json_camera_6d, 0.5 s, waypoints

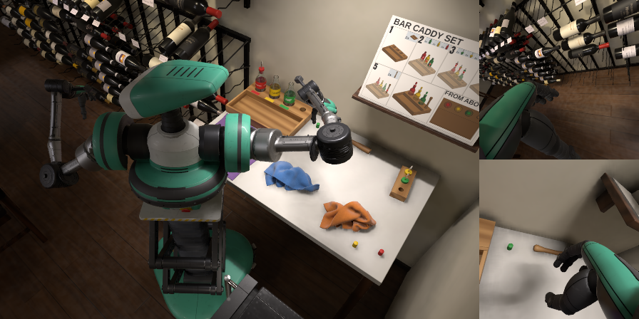R 340 -169 1416, -1 63 78, 92 -29 25, 44, tips 15 17 124, 24 76 125, 6 76 125, -10 40 66, -22 39 60. L -650 -226 1458, 1 64 77, -3 77 -64, 96, tips 15 12 123, 21 -106 124, 4 -106 125, -13 -107 122, -28 -104 102. Base. Camera 1169, -1 -64 -77
{"right": {"position": [0.340, -0.169, 1.416], "rotation": [-0.383, -0.719, 0.580, 0.924, -0.292, 0.248], "gripper": 0.044, "thumb": [0.015, 0.017, 0.124], "index": [0.024, 0.076, 0.125], "middle": [0.006, 0.076, 0.125], "ring": [-0.010, 0.040, 0.066], "little": [-0.022, 0.039, 0.060]}, "left": {"position": [-0.650, -0.226, 1.458], "rotation": [0.999, 0.018, -0.029, -0.032, 0.766, -0.642], "gripper": 0.096, "thumb": [0.015, 0.012, 0.123], "index": [0.021, -0.106, 0.124], "middle": [0.004, -0.106, 0.125], "ring": [-0.013, -0.107, 0.122], "little": [-0.028, -0.104, 0.102]}, "base": [0.000, 0.000, 0.000]}

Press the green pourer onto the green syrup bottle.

{"right": {"position": [0.425, -0.091, 1.378], "rotation": [-0.333, -0.734, 0.592, 0.943, -0.255, 0.215], "gripper": 0.044, "thumb": [0.015, 0.018, 0.124], "index": [0.024, 0.076, 0.125], "middle": [0.006, 0.076, 0.125], "ring": [-0.010, 0.040, 0.066], "little": [-0.021, 0.039, 0.060]}, "left": {"position": [-0.650, -0.226, 1.458], "rotation": [0.999, 0.018, -0.028, -0.032, 0.766, -0.642], "gripper": 0.096, "thumb": [0.015, 0.012, 0.123], "index": [0.021, -0.106, 0.124], "middle": [0.004, -0.106, 0.125], "ring": [-0.013, -0.107, 0.122], "little": [-0.028, -0.104, 0.102]}, "base": [0.000, 0.000, 0.000]}
